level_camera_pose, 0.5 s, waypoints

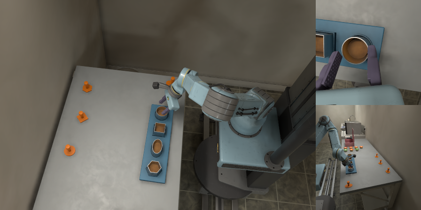R 91 1196 746, -51 86 -9, -19 -1 98, 49. Base. Camera 1276, 5 85 52, 100 -6 0
R523799436449586491481499598049 B500500500

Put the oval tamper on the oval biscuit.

R532793455453586520536499593049
